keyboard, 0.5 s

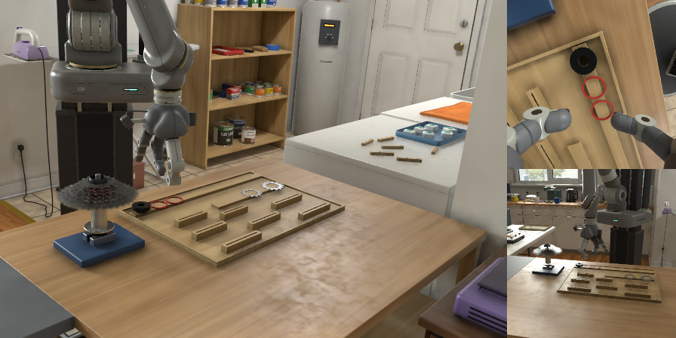R -170 445 1195, -1 100 0, -43 0 90, 45, tips 0 -35 158, 30 123 157, 0 33 160, -30 122 160. Base. Camera 529, 2 32 95, 100 -7 0

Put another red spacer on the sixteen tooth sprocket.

> d13 f59 w27 q11 ring 0 -1 0
